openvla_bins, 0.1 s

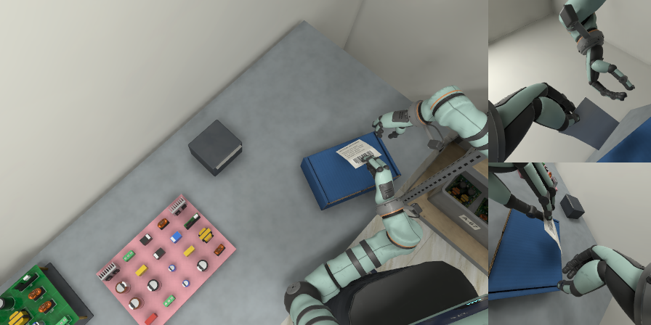R 386 -76 1024, 12 37 92, -94 -26 23, 14, tips 13 26 105, 18 53 106, 3 52 106. L 319 -5 969, -31 -59 74, 18 73 66, 0, tips 13 -34 103, 17 -44 104, 3 -42 105. Base. Camera 1096, 0 -33 -94

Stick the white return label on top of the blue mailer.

125 129 128 128 128 128 43 128 128 128 128 128 128 128 128 128 128 129 132 128 128 128 0 128 128 128 128 128 128 128 128 128 128 128 128
